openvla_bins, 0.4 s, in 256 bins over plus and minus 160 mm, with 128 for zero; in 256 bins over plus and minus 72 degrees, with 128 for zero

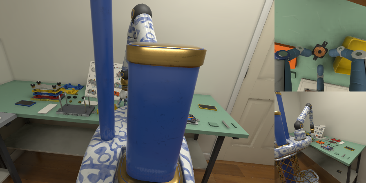R -79 120 929, -5 91 40, -93 -19 32, 48, tips 0 -32 133, 28 16 133, -27 16 133. Base. Camera 504, 5 -92 -40

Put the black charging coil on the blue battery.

128 133 129 128 128 128 86 128 128 128 128 128 128 128 128 128 128 128 128
